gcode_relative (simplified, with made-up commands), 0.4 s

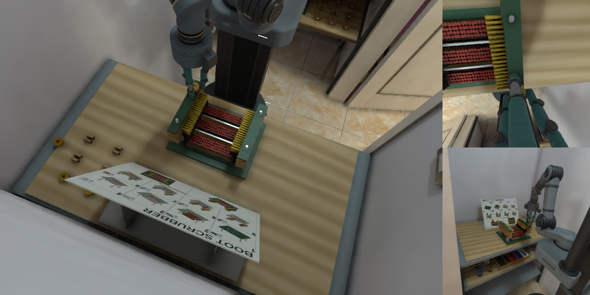R 433 -19 151, 0 0 -100, 62 -79 0, 36. Base. Camera 887 208 838, -40 -11 -91, -37 93 5

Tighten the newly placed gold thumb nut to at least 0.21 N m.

G91 G1 X0.1 Y0.2 Z0.2 A0.2 B0.1 C48.1 S36.4
